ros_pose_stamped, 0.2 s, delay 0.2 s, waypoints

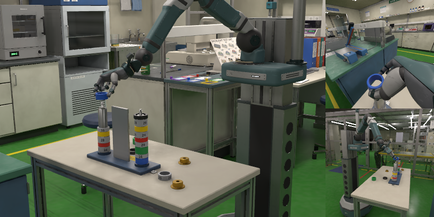R 686 -269 268, 66 25 -71, 35 -94 0, 30, tips 15 14 124, 15 73 125, 7 44 63. Base. Camera 1730 1159 593, -68 -70 -22, -72 70 -1
pose: {position: {x: 0.6863, y: -0.2689, z: 0.2675}, orientation: {x: -0.909, y: -0.164, z: -0.376, w: 0.069}}
gripper: {position: 0.0296}
thumb: {thumb_x: 0.0151, thumb_y: 0.0142, thumb_z: 0.1245}
index: {index_x: 0.0152, index_y: 0.0731, index_z: 0.1254}
middle: {middle_x: 0.0065, middle_y: 0.0444, middle_z: 0.0632}
base: {forward: 0.0000, left: 0.0000, turn_left: 0.000}

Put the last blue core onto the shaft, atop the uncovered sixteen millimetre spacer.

pose: {position: {x: 0.6845, y: -0.2698, z: 0.2329}, orientation: {x: -0.909, y: -0.164, z: -0.376, w: 0.069}}
gripper: {position: 0.0147}
thumb: {thumb_x: 0.0160, thumb_y: 0.0250, thumb_z: 0.1234}
index: {index_x: 0.0164, index_y: 0.0629, index_z: 0.1233}
middle: {middle_x: 0.0066, middle_y: 0.0445, middle_z: 0.0632}
